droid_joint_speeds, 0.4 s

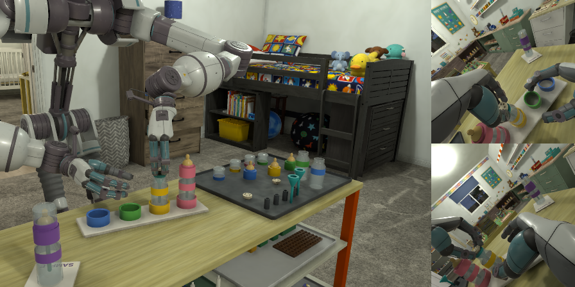R joints 36 56 -70 122 126 54 4, 556 -131 99, 64 73 -25, 75 -66 0, 73, tips 21 11 154, 30 104 155, 6 105 154. L joints 91 35 -93 115 39 -60 57, 618 -59 145, 0 0 -100, -82 57 0, 20, tips 22 -37 153, 30 -77 154, 5 -78 154. Torso joints 500. Base. Camera 1442 -705 509, -66 70 -27, 72 69 4

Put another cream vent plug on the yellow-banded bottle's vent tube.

[0.00, 0.00, 0.00, 0.00, 0.00, 0.00, 0.00, 0.39, 0.000, 0.000, 0.000, 0.000, 0.000, 0.000, 0.000, 0.000, 0.000, -0.01, 0.00, 0.00, -0.01, 0.00, 0.00, 0.00, 0.84, -0.003, 0.060, 0.017, 0.002, -0.035, 0.011, -0.001, -0.021, 0.007, 0.000, 0.000, 0.000, 0.000]
